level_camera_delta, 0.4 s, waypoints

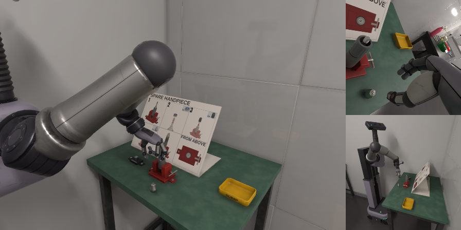R -64 371 631, 0 100 0, 99 0 -16, 35, tips 13 15 104, 20 63 105, 6 64 105, -8 34 54. Camera 509, 0 32 95, 100 -1 0

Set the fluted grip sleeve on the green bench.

R519460574499500500500t500500500i500500500m500500500r500500502
